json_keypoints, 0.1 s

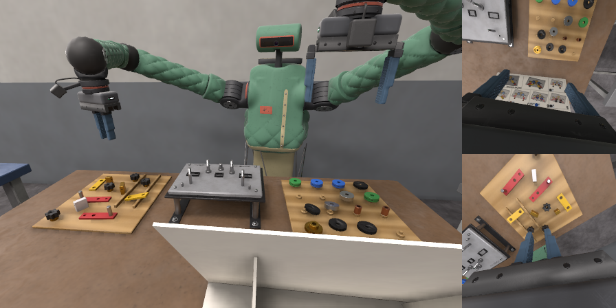R 792 -448 189, -1 1 -100, -26 -97 0, 22. L 859 147 320, 0 0 -100, 0 100 0, 110. Camera 1300 44 376, -90 -22 -38, -23 97 -1
{"right": {"points": [793.5, -448.7, 308.9, 797.5, -427.4, 189.0, 786.6, -468.2, 188.8]}, "left": {"points": [859.3, 146.4, 439.7, 859.0, 211.8, 319.9, 859.2, 81.8, 319.5]}}

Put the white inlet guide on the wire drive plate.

{"right": {"points": [839.9, -466.1, 273.7, 846.8, -446.3, 153.7, 833.8, -486.5, 153.7]}, "left": {"points": [859.0, 146.8, 440.0, 858.8, 212.0, 320.1, 859.0, 82.0, 319.9]}}
